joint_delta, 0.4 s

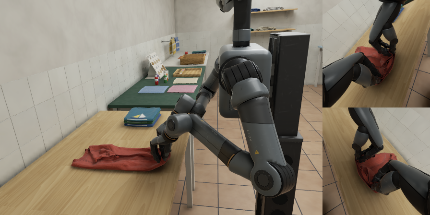R joints 23 44 -74 134 0 -72 59, 364 14 50, 3 2 -100, 85 53 3, 0, tips 17 40 124, 24 55 124, 6 54 126, -13 47 121. L joints -21 36 -35 144 6 -67 15, 359 115 53, 3 -2 -100, -86 51 -3, 0, tips 14 -39 124, 24 -49 124, 6 -53 126, -13 -47 121. Torso joints 667. Base. Camera 132 970 586, 23 -92 -33, -97 -22 -7

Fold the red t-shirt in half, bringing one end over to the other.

R502501502503505497499500t505536480i498480490m500486493r500501500 L491466510500498482468500t508464481i498521490m500513493r500500500 B500500500
